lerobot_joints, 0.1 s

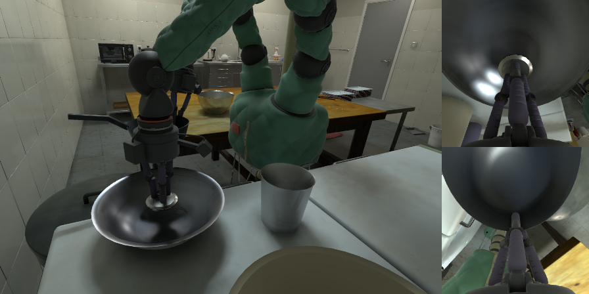R joints -36 36 17 97 -32 28 -9, 487 148 160, 23 19 -96, 93 -35 15, 7. L joints 19 35 16 75 -26 49 -3, 579 386 83, 0 0 -100, 0 -100 0, 19. Torso joints 273. Camera 642 819 380, -38 -83 -40, -91 40 3
{"right_j1.pos": -35.6, "right_j2.pos": 35.6, "right_j3.pos": 16.8, "right_j4.pos": 97.1, "right_j5.pos": -32.3, "right_j6.pos": 28.4, "right_j7.pos": -9.0, "right_grip.pos": 7, "left_j1.pos": 19.4, "left_j2.pos": 35.4, "left_j3.pos": 16.1, "left_j4.pos": 75.5, "left_j5.pos": -25.7, "left_j6.pos": 48.8, "left_j7.pos": -3.0, "left_grip.pos": 18, "t1.pos": 273.0}

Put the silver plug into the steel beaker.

{"right_j1.pos": -35.6, "right_j2.pos": 35.4, "right_j3.pos": 16.9, "right_j4.pos": 97.2, "right_j5.pos": -32.5, "right_j6.pos": 28.2, "right_j7.pos": -8.7, "right_grip.pos": 0, "left_j1.pos": 18.4, "left_j2.pos": 28.4, "left_j3.pos": 14.9, "left_j4.pos": 79.2, "left_j5.pos": -24.2, "left_j6.pos": 53.3, "left_j7.pos": -4.5, "left_grip.pos": 0, "t1.pos": 273.0}
